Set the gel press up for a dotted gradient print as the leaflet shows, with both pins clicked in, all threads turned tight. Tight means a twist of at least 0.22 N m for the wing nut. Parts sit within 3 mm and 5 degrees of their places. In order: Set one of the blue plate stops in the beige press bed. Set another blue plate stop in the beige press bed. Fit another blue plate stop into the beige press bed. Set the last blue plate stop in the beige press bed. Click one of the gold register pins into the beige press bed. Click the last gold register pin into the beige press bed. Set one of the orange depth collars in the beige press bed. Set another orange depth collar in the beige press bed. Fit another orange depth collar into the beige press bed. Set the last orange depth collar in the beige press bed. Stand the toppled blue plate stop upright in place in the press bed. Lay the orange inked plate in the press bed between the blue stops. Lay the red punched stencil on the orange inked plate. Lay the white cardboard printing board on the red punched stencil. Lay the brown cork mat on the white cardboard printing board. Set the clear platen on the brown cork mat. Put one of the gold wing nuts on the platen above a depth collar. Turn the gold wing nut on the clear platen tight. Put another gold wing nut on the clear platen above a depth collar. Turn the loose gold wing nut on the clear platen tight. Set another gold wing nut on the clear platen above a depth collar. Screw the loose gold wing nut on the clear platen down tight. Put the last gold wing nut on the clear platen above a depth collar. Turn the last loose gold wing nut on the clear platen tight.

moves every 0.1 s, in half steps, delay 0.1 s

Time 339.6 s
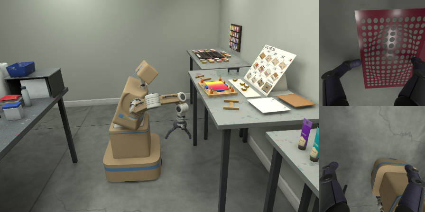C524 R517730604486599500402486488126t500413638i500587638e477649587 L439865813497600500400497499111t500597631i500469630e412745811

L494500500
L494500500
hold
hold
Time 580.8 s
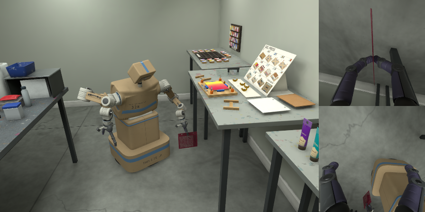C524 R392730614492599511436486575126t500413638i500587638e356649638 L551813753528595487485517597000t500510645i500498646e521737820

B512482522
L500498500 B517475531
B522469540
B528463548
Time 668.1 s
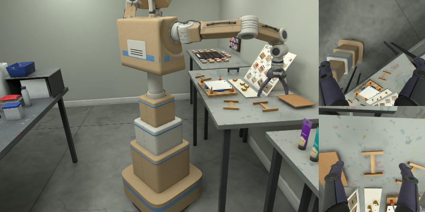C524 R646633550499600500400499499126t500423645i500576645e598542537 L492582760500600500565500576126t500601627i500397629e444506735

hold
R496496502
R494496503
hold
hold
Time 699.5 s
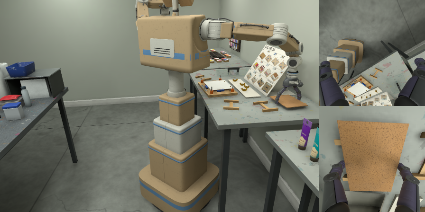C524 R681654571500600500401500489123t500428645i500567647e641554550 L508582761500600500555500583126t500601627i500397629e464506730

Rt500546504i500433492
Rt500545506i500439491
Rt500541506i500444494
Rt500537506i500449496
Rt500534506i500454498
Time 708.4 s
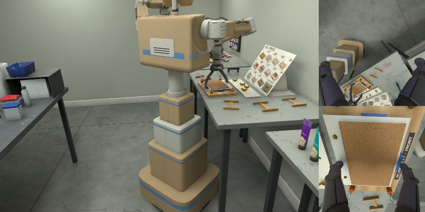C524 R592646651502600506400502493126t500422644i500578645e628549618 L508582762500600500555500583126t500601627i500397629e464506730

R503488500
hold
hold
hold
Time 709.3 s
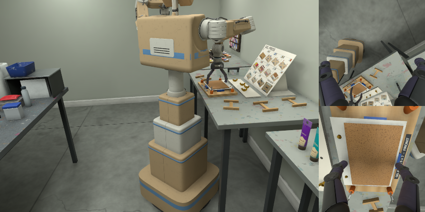C524 R593644651500600500400500492117t500432646i500566647e627548620 L508582762500600500555500583126t500601627i500397629e464506730

Rt500501500i500495500
Rt500501500
Rt500501500
Rt500502501i500495501
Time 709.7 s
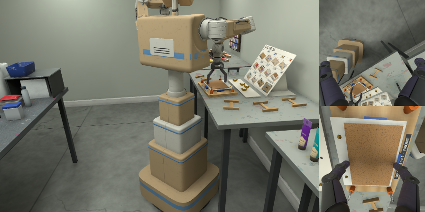C524 R593644651500600500400500492107t500437646i500561647e627548620 L508582762500600500555500583126t500601627i500397629e464506730

Rt500510502i500482502
Rt500503501i500494501
Rt500500499i500504499
hold
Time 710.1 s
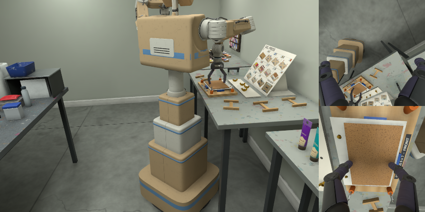C524 R593644651500600500400500492091t500443647i500550648e627548620 L508582762500600500555500583126t500601627i500397629e464506730

Rt500497499
hold
R500502497500502500500
R497508497i500501500
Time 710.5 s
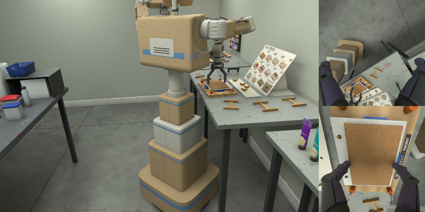C524 R593644651500600500400500492104t500439646i500559647e627548620 L508582762500600500555500583126t500601627i500397629e464506730

R497510497
hold
hold
hold
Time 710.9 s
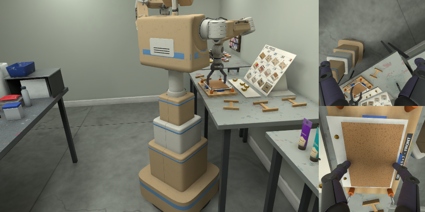C524 R593646651500600500400500492105t500439646i500560647e627549620 L508582762500600500555500583126t500601627i500397629e464506730

R500500497
hold
R500502497
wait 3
R498500496
R497500494
R496500496500502500500t500501500
hold
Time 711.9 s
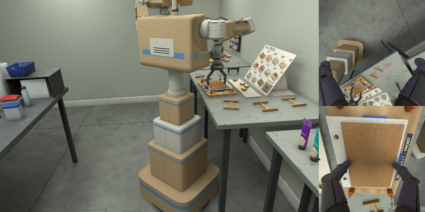C524 R593646651500600500400500493105t500439646i500560646e627549620 L508582762500600500555500583126t500601627i500397629e464506730

hold
R498500496
hold
R500492497
R498482496i500501500
R498480496
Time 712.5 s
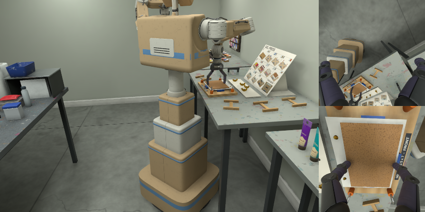C524 R592645651500600500400500493104t500439646i500560647e627549620 L508582762500600500555500583126t500601627i500397629e464506730

hold
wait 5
R499498499
hold
hold
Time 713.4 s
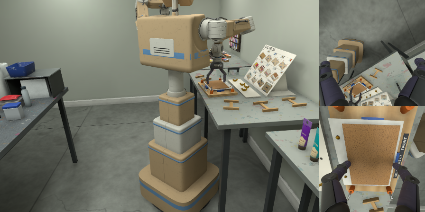C524 R592643651500600500400500493104t500440646i500560647e627548620 L508582762500600500555500583126t500601627i500397629e464506730

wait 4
R503502497
R503506497
R504510496
R504508496
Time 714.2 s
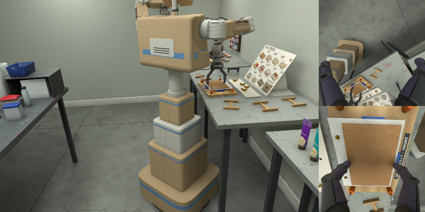C524 R592645651500600500400500493104t500440646i500560647e627548620 L508582762500600500555500583126t500601627i500397629e464506730

R503504497
hold
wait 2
R500500497
hold
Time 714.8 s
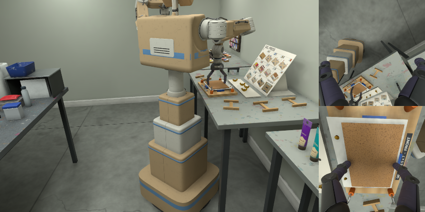C524 R593646651500600500400500493104t500440646i500560647e627549620 L508582762500600500555500583126t500601627i500397629e464506730

R500500497
R500502497t500499500
hold
Ri500499500
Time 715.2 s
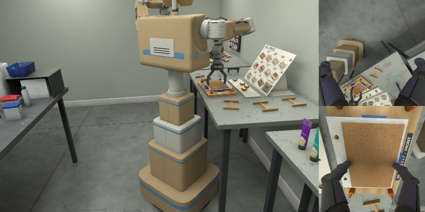C524 R593646651500600500400500493105t500439646i500560646e627549620 L508582762500600500555500583126t500601627i500397629e464506730

R498500496
R497500494
R496500496
hold
R498500496
Rt500501500
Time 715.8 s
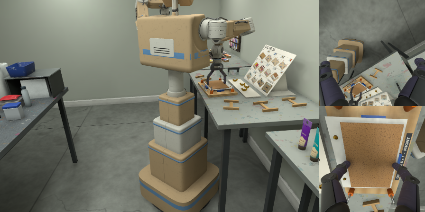C524 R592646651500600500400500493104t500438646i500559646e627550620 L508582762500600500555500583126t500601627i500397629e464506730

Ri500501500
R500492497
R498482496t500502501i500502501
R498480496
Rt500501500i500501500
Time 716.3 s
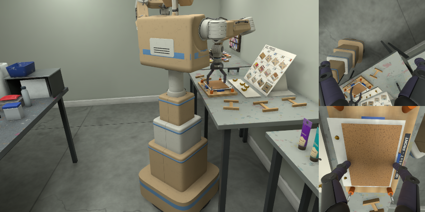C524 R592644650500600500400500493105t500440646i500561647e627549620 L508582762500600500555500583126t500601627i500397629e464506730

Rt500499500i500499500
hold
R500496497t500499500
hold
hold
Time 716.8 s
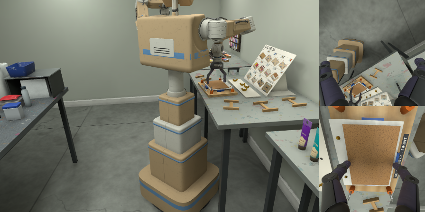C524 R592643650500600500400500493105t500439646i500560647e627548620 L508582762500600500555500583126t500601627i500397629e464506730

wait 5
Rt500488500i500512500
Rt500483498i500517498
hold
hold
hold
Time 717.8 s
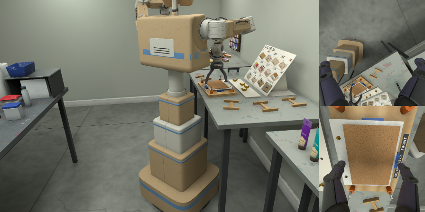C524 R592643650500600500400500493126t500424645i500575646e627548620 L508582762500600500555500583126t500601627i500397629e464506730

hold
hold
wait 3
R501500499
R501504499501500501500
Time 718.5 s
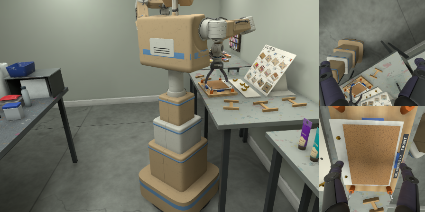C524 R592643650500600500400500493126t500422644i500577645e627548620 L508582762500600500555500583126t500601627i500397629e464506730

R501506499501498501500
R504506498
R503504497
R500502497
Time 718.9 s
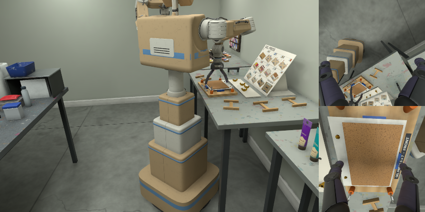C524 R593645651500600500400500493126t500422644i500577645e627549619 L508582762500600500555500583126t500601627i500397629e464506730

hold
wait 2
R498500496
R496504496
R496506496
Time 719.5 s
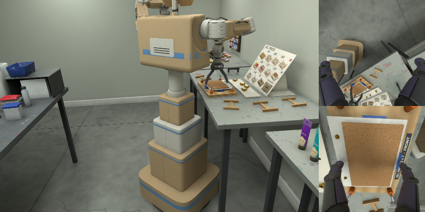C524 R593645651500600500400500493126t500422644i500577645e627549619 L508582762500600500555500583126t500601627i500397629e464506730

R494506497
R494504497
R496502496
R496500496
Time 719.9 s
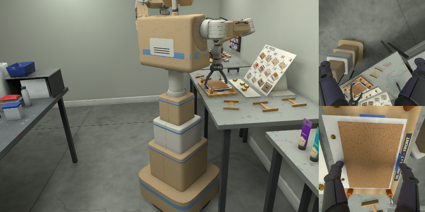C524 R592647651499600500400499492126t500422644i500577645e626551620 L508582762500600500555500583126t500601627i500397629e464506730

hold
R497498497
R497498497
R496498496
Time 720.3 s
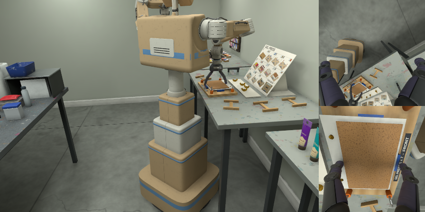C524 R591647651500600500400500493126t500422644i500577645e626551620 L508582762500600500555500583126t500601627i500397629e464506730

hold
hold
hold
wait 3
R500468497t500513502i500487502
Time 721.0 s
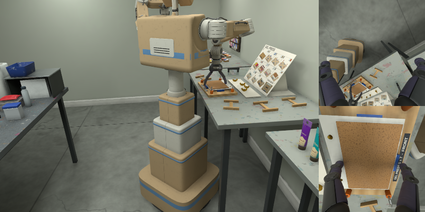C524 R590647650500600500400500493126t500422644i500577645e626551621 L508582762500600500555500583126t500601627i500397629e464506730

R504440498501498499500t500516502
R524424498501492499500t500514501i500489501
R548432495500482500500t500509500i500489500
R576456494499472501500t500506500i500489500
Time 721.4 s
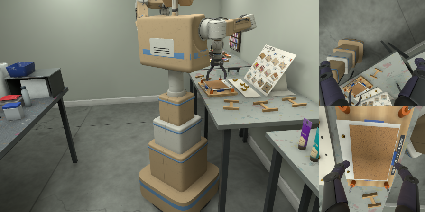C524 R593636650500600501401500489110t500438646i500564647e628544619 L507582762500600500555500583126t500601627i500397629e464506730

R596482496500466500500t500505500i500489500
R607496496500462500500t500505500i500489500
R607498496500462500500t500505500i500489500e520484461
R607498496499460499500t500507500i500489500
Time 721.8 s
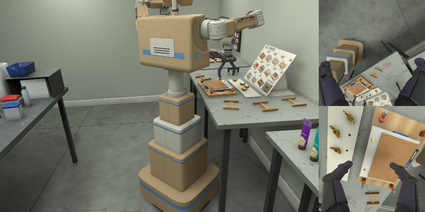C524 R613632650499600500406499465090t500444646i500551647e635539608 L508582762500600500555500583126t500601627i500397629e464506730

R606498497501460499500t500508500i500489500
R602498496501462499500t500508500i500489500
R599498493501464499500t500508500i500488500
R583498495501470499500t500507500i500488500
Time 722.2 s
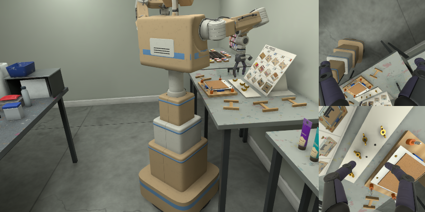C524 R635633650499600500419499441069t500453646i500538647e637536602 L508582762500600500555500583126t500601627i500397629e464506730

R562498498501476499500t500508500i500495500
R531496499500486497500t500511500i500494500
Rt500512500
Rt500501499i500497499
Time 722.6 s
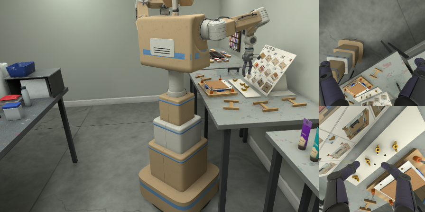C524 R646632650499600500428500430049t500464646i500530647e637536602 L508582762500600500555500583126t500601627i500397629e464506730

R498498496t500511497i500480494
Rt500504500i500499500
Rt500514497i500484495
Rt500500501i500509502 B502501502
